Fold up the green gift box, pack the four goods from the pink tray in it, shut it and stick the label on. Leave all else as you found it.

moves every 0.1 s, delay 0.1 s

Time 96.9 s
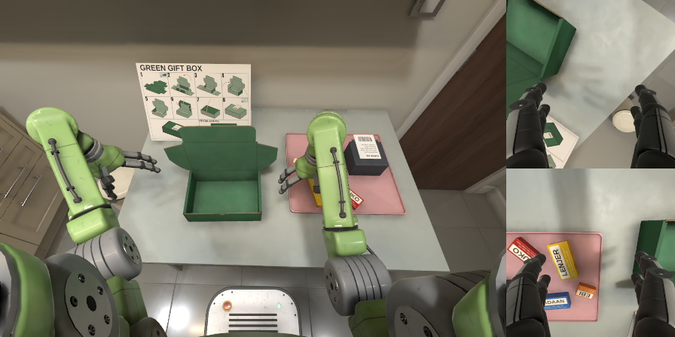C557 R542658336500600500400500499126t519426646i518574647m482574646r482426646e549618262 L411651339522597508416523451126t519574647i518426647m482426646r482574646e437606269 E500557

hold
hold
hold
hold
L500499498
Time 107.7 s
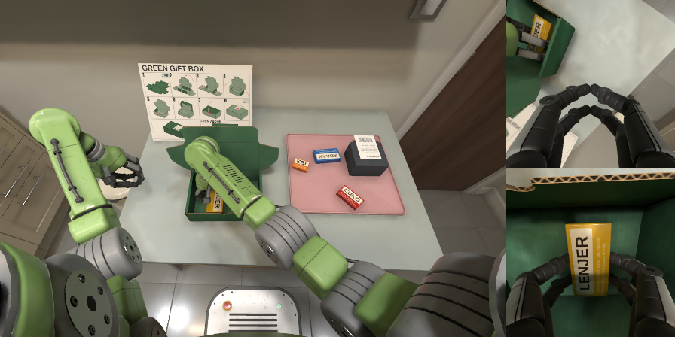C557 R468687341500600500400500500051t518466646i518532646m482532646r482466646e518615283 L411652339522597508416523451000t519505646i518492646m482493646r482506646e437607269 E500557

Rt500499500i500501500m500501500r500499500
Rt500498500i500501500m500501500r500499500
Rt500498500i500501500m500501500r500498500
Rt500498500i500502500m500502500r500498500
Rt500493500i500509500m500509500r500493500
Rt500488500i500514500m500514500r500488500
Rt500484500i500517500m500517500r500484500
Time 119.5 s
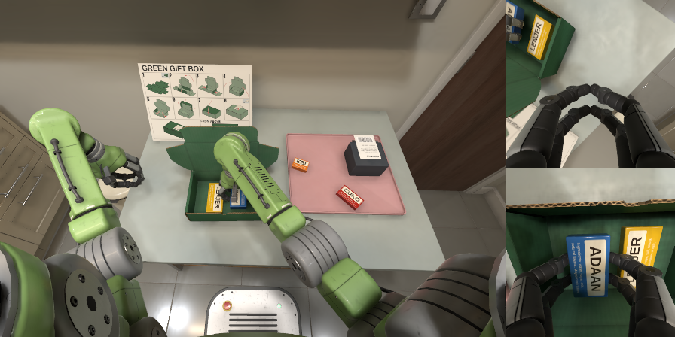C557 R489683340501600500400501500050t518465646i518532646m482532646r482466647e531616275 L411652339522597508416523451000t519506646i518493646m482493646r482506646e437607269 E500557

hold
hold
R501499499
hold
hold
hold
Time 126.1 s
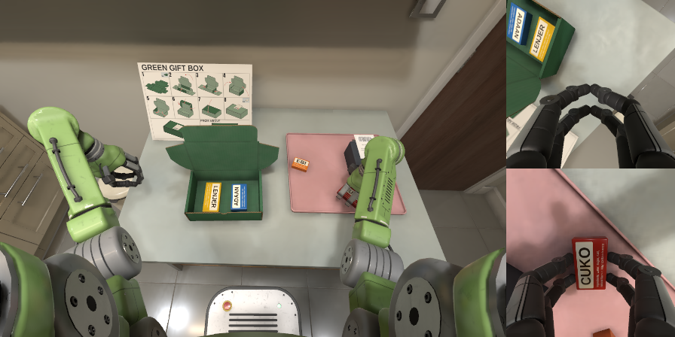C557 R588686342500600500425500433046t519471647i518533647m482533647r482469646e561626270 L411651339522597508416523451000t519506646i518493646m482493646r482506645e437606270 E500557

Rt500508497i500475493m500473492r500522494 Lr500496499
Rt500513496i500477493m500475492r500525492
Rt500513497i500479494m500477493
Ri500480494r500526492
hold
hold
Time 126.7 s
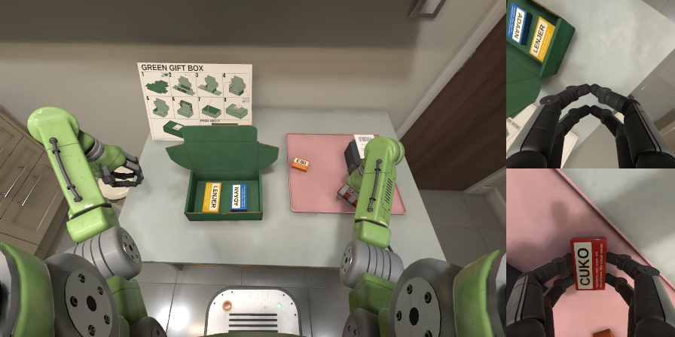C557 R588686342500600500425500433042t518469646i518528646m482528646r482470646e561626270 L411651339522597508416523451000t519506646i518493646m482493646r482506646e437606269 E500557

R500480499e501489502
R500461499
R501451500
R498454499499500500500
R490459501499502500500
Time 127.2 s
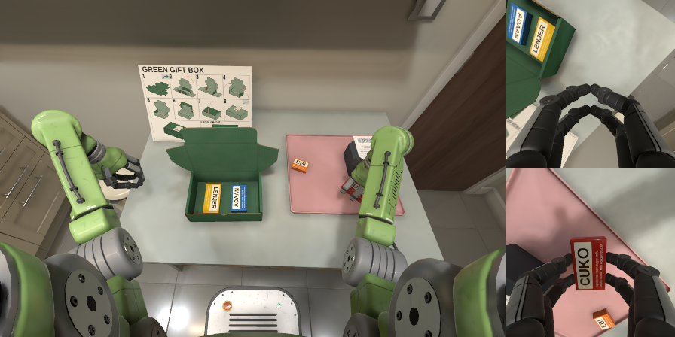C557 R588670342500600501425501434042t518469646i518528646m482528646r482470646e561621271 L411653339522597508416523451000t519506646i518493646m482493646r482506646e437607269 E500557

R479469502499505500500
R465482505499509500500
R453492505499511501500
R446497502500512501500
R445498496500513501500
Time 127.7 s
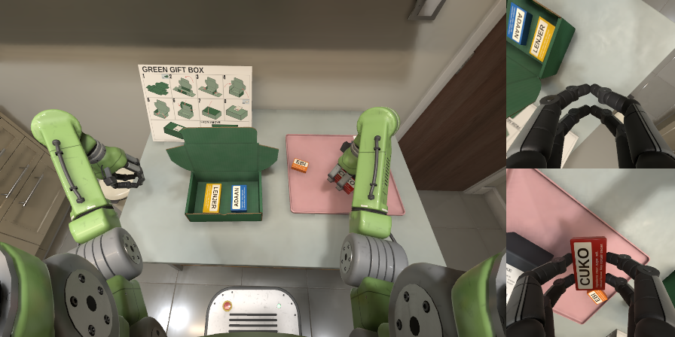C557 R572662344500600500417500444042t518469646i518528646m482528646r482470646e557615270 L411653339522597508416523451000t519506646i518493646m482493646r482506646e437607269 E500557

R446499490500513501500
R446500485500513501500
R447500485500513501500
R446499488500512501500e489501494
R445500494500511501500e488502502
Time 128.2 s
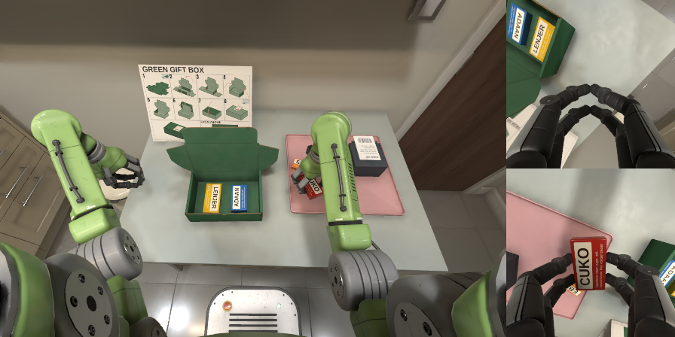C557 R541661339501600500406501467042t518469646i518528646m482528646r482470646e549613263 L411653339522597508416523451000t519506646i518493646m482493646r482506646e437607270 E500557

R443501498500511501500e487499508
R443500501499511501500e485494513
R443500503500510501500
R444500504500510501500
R444500504500510501500
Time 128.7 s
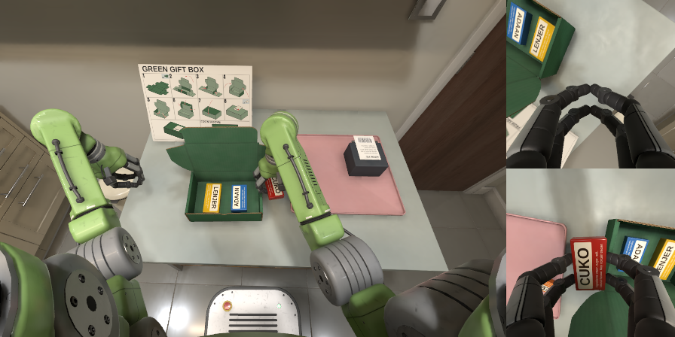C557 R512662339501600500401501486042t518469646i518528646m482528646r482470646e541611269 L411653339522597508416523451000t519506646i518493646m482493646r482506646e437607269 E500557

R446500504500510501500
R449503504501509501500
R464515503501506501500
R479529501500504501500
R492537500
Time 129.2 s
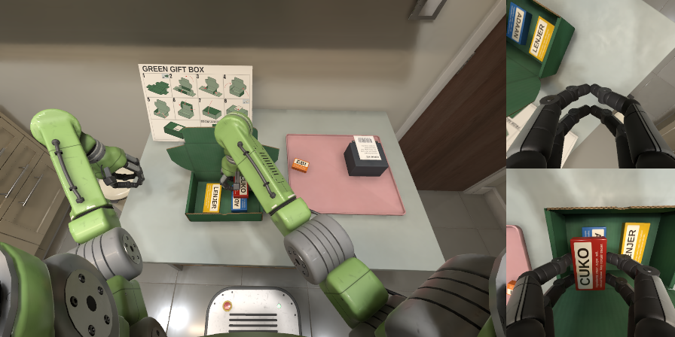C557 R490668341501600499400501499042t518469646i518528646m482528646r482470646e531610277 L411653339522597508416523451000t519506646i518493646m482493646r482506646e438607269 E500557

R499537500
R502530500
R502522499
R501511499
R501504499501500501500
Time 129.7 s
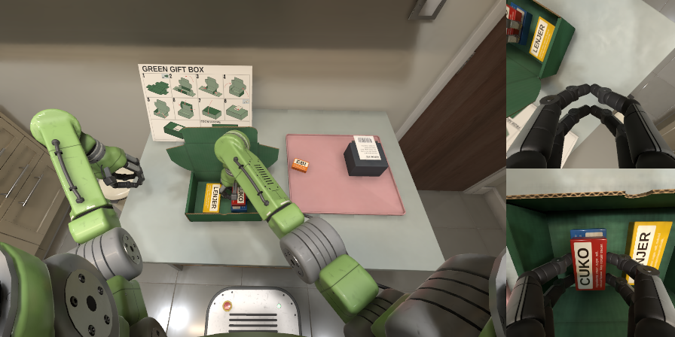C557 R489682341501600499400501500042t518469646i518528646m482528646r482470646e530615277 L411653339522597508416523451000t519506646i518493646m482493646r482506646e437607269 E500557

hold
hold
Rt500509498i500485497m500483496r500520494
Rt500503500i500495499m500494499r500507499
Rt500499500i500501500m500501500r500499500
Rt500499500
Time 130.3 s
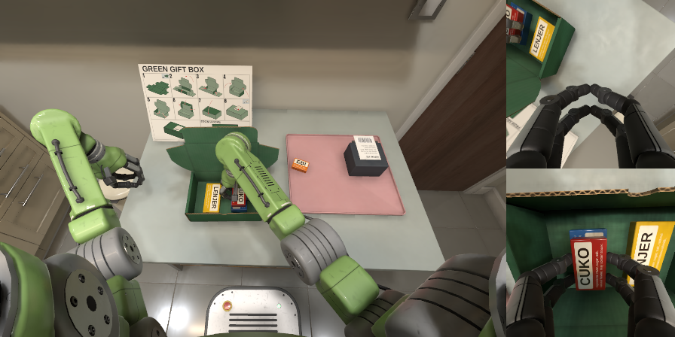C557 R489682342500600500400500500044t518468646i518529646m482529646r482469646e531615276 L411653339522597508416523451000t519506646i518493646m482493646r482506646e437607269 E500557

Rt500498500i500501500m500501500r500498500
Rt500498500i500502500m500502500r500498500
Rt500494500i500507500m500507500r500494500
Rt500489500i500513500m500513500r500489500
Rt500487500i500515500m500515500r500487500
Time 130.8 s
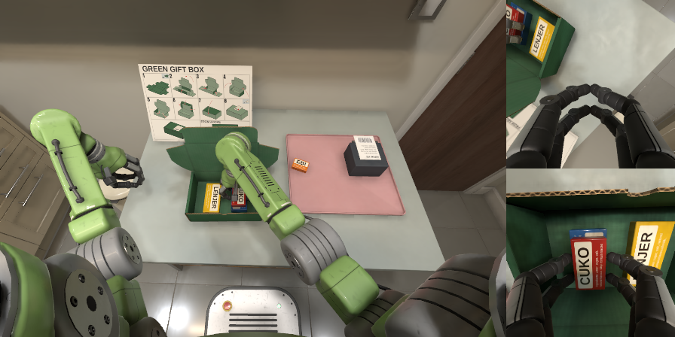C557 R489682342500600500400500500059t518461646i518536646m482536647r482462647e531615276 L411653339522597508416523451000t519506646i518493646m482493646r482506646e437607269 E500557

Rt500492500
Ri500506500m500506500
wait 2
Ri500501500
R501497499
R501487499
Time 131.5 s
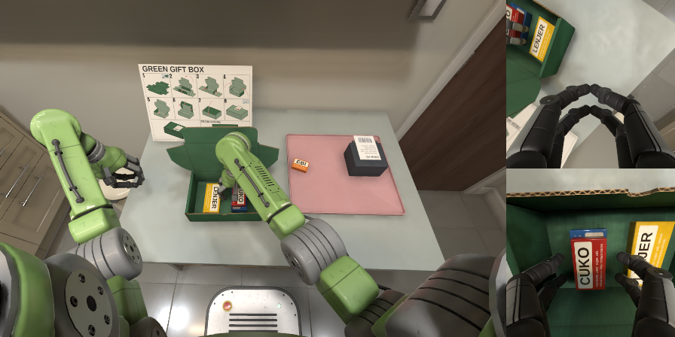C557 R489682342500600500400500500077t519453646i518547647m482547647r482453646e531615276 L411653339522597508416523451000t519506646i518493646m482493646r482506646e437607269 E500557

R500474499
R497463499
R495457499
R503462498500497500500
R515471497500493500500
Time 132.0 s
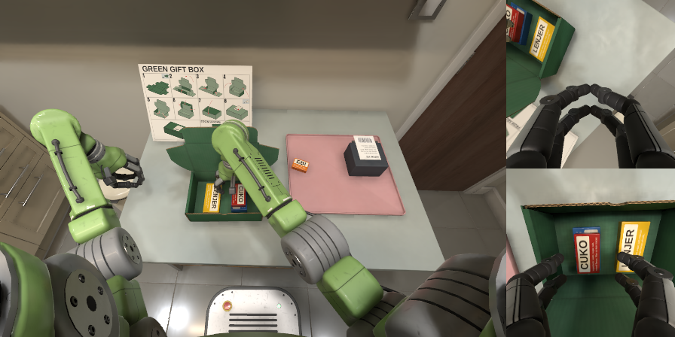C557 R487666342499600501400499499078t519453646i518547646m482547647r482453646e530608276 L411653339522597508416523451000t519506646i518493646m482493646r482506646e437607269 E500557

R533485496499489499500e514501493
R546494496499486499500e520507489
R553500495499484500500e522510486 Le500500501
R554501495500484500500
R554501494500484499500
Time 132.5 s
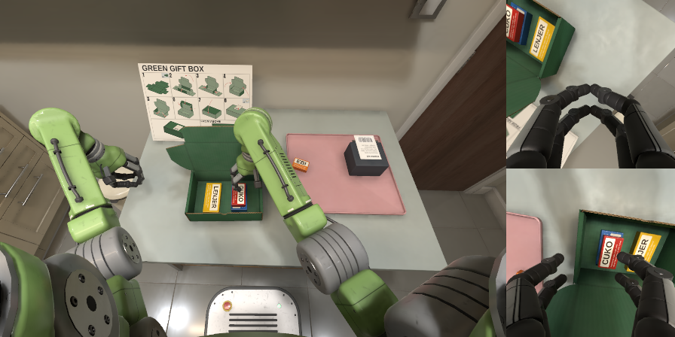C557 R507660340499600500403499477078t519453646i518547646m482547647r482453646e540610269 L411652339522597508416523451000t519506646i518493646m482493646r482506646e437606269 E500557

R553501495500484499500
R552501497499483499500
R550501499499483499500
R544501506500483499500
R536501514500483499500
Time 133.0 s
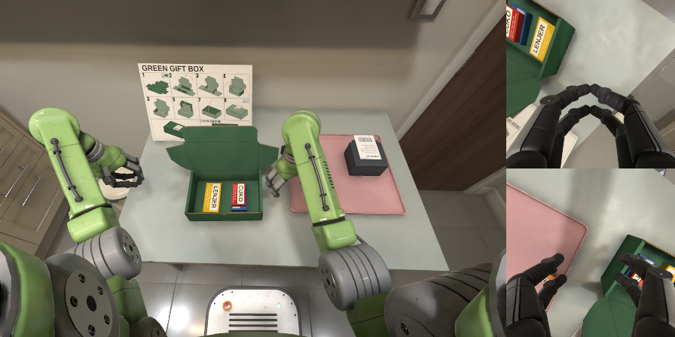C557 R533660339499600500414499449078t519453646i518547646m482547647r482453646e548614265 L411652339522597508416523451000t519506646i518493646m482493646r482506646e437606270 E500557

R526500524500483499500
R517500532500483499500
R511501538501483499500
R508502540501482500500
R508504540501482500500
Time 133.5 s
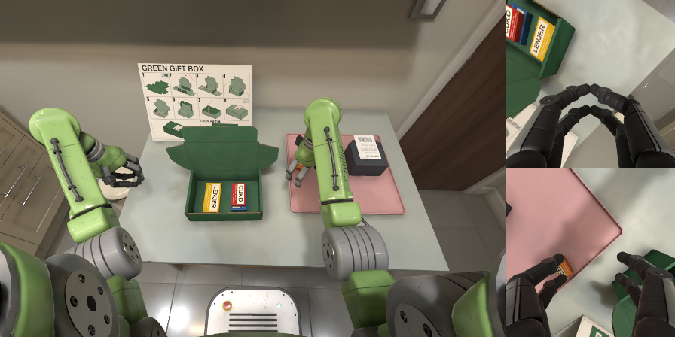C557 R544661354500600499434499425078t519453646i518547646m482547647r482453646e549613281 L411652339522597508416523451000t519506646i518493646m482493646r482506646e437606269 E500557

R508506540501482500500
R508509539502482500500
R507509536502483500500
R504506523502490499500
R501501509
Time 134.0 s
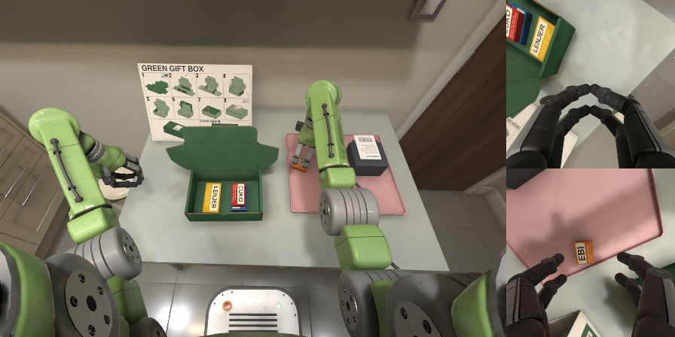C557 R548665374499600498461498408078t519453646i518547646m482547647r482453646e550610298 L411652339522597508416523451000t519506646i518493646m482493646r482506646e437606269 E500557

hold
hold
hold
hold
R500501500
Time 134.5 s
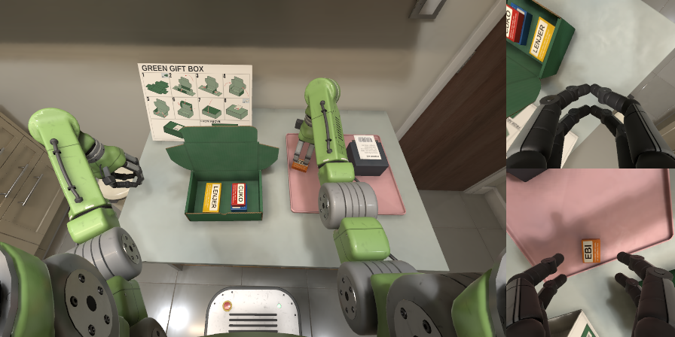C557 R548665375500600500461500408078t519453646i518547646m482547647r482453646e550611298 L411652339522597508416523451000t519506646i518493646m482493646r482506646e437606269 E500557

hold
hold
hold
R500516499500499500500t500503500i500497500m500497500r500503500
R500533499500498500500t500509500i500491500m500492500r500509500
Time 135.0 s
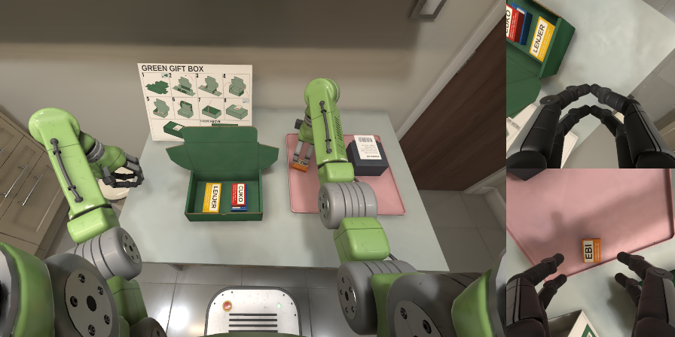C557 R548666375500600500461500408078t519453646i518547646m482547647r482453646e550612298 L411652339522597508416523451000t519506646i518493646m482493646r482506646e437606269 E500557

R501539499500498500500t500512500i500488500m500488500r500512500
R501534500t500512500i500488500m500488500r500512500
R501530499t500511500i500488500m500488500r500512500
R500524499t500511500i500488500m500488500r500512500
R500514499t500502500i500497499m500496499r500503499
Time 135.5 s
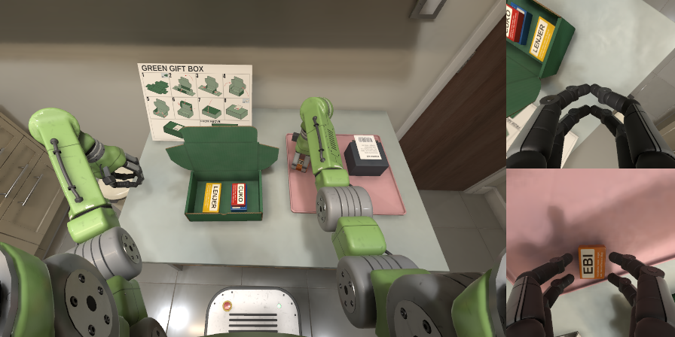C557 R548684375500600499463499407046t518470646i518532647m482532647r482469647e550617298 L411652339522597508416523451000t519506646i518493646m482493646r482506646e437606269 E500557

R500505499t500505499i500491498m500491498r500509498
Rt500506498i500490497m500490497r500509497
Rt500509498i500488498m500488498r500512498
Rt500509498i500487497m500487497r500513497
Rt500510498i500486497m500486497r500514497
Rt500510497i500484496m500485496r500515496
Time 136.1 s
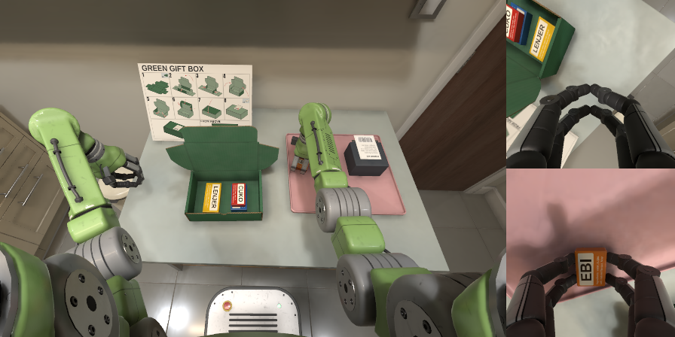C557 R548686375500600500463500407039t519473646i518528646m482528646r482473646e550617298 L411652339522597508416523451000t519506646i518493646m482493646r482506646e437606269 E500557

Rt500511497i500483496m500483496r500516496
Rt500512496i500482495m500482495r500517495
Rt500513497i500480495m500481495r500519495
R501497499t500514496i500479494m500480494r500520494
R501481499t500515495i500478493m500478493r500521493
R500463499
R500453499
R500452497
R499459490499503501500
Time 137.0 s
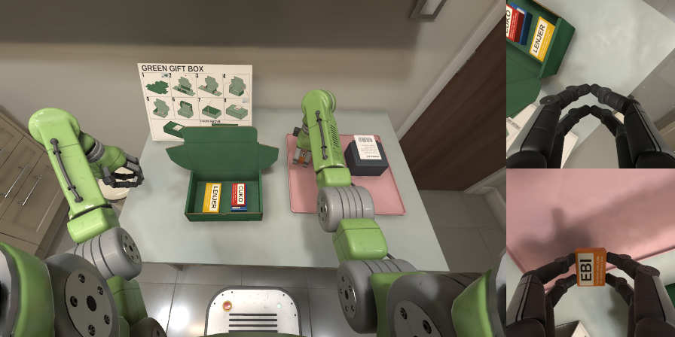C557 R548669375500600501463501407039t518473646i518528646m482528646r482473646e550613297 L411652339522597508416523451000t519506646i518493646m482493646r482506646e437606269 E500557

R496469480499507501500
R493481465499512500500e498504472
R491491453499517500500e497512462
R491497446499519500500
R490499445499520500500
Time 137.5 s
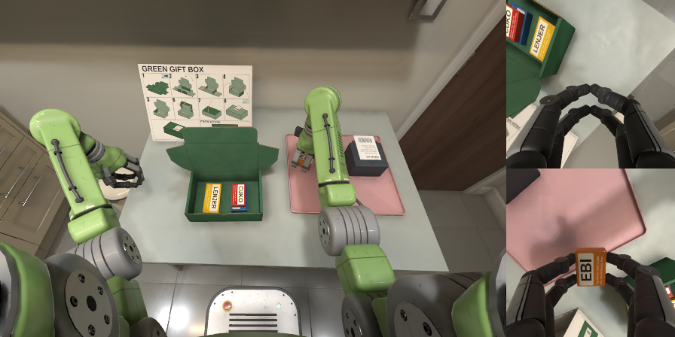C557 R544662357500600501443501418039t518473646i518528646m482528646r482473646e549616281 L411653339522597508416523451000t519506646i518493646m482493646r482506646e437606269 E500557

R486500450499519501500
R481500458499518501500
R470500471498517501500
R459501482498518500500
R450501492499518500500
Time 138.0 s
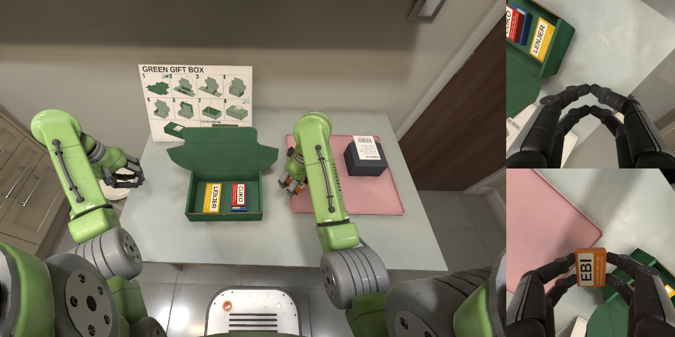C557 R531662339500600501420501441039t519473646i518528646m482528646r482473646e546616265 L411653339522597508416523451000t519506646i518493646m482493646r482506646e437606270 E500557

R445500498499517501500
R443499500500516501500
R443499501500516501500
R444500501500516501500
R444500501500516501500
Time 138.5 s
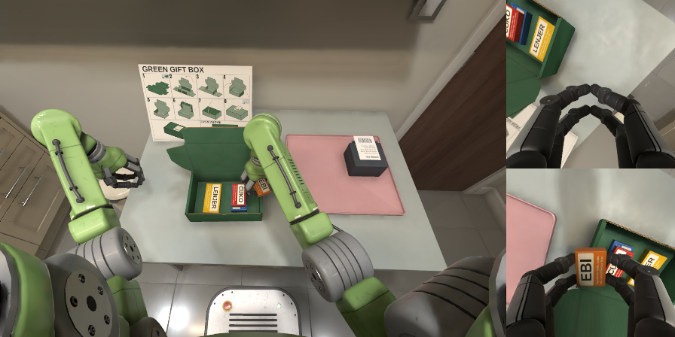C557 R502662339501600500406501467038t518473646i518528646m482528646r482473646e537611271 L411653339522597508416523451000t519506646i518493646m482493646r482506646e437606269 E500557

R444500501500516501500
R444499502501515502500
R445500502501515502500
R450503501501514501500
R464515500500511501500
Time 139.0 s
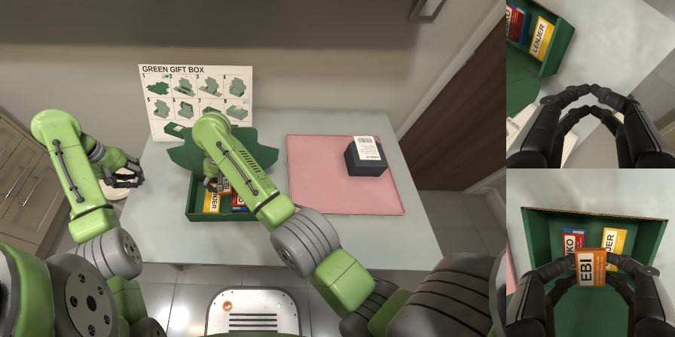C557 R474663340501600500400501494038t519473646i518528646m482528646r482473646e522605280 L411653339522597508416523451000t519506646i518493646m482493646r482506646e437606269 E500557

R479528500500506501500
R492537500501503501500
R499537500
R502531499
R501521499
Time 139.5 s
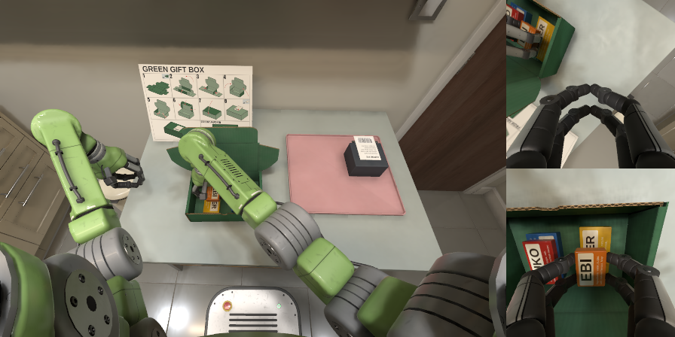C557 R468680340501600500400501500038t518473646i518528646m482528646r482473646e518610282 L411653339522597508416523451000t519506646i518493646m482493646r482506646e437606269 E500557

R501510499
R501503499
hold
R501500500500500501500
hold
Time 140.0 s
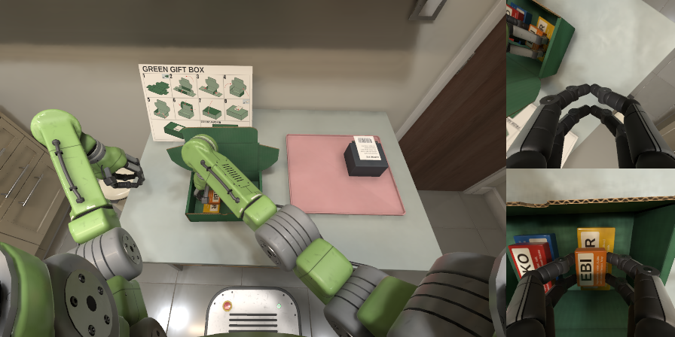C557 R468683340500600500400500500038t519473646i518528646m482528646r482473646e518611282 L411653339522597508416523451000t519506646i518493646m482493646r482506646e437606269 E500557

R501499499
Rt500512497i500483496m500483496r500516496
Rt500504499i500494499m500494499r500506499
Rt500499500i500501500m500501500r500499500
Rt500499500i500501500m500501500r500499500
Rt500499500i500501500m500501500r500499500
Rt500498500i500502500m500502500r500498500
Rt500494500i500505500m500505500r500495500
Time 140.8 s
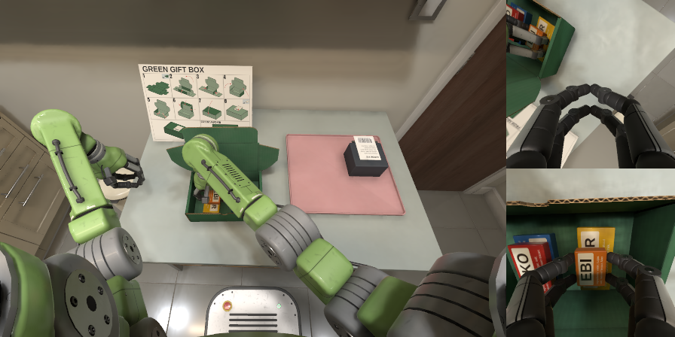C557 R468683340500600500400500500044t518470646i518531646m482530646r482470646e518611282 L411653339522597508416523451000t519506646i518493646m482493646r482506646e437606269 E500557

Rt500488500i500512500m500511500r500488500
Ri500510500r500490500
Ri500506500
hold
hold
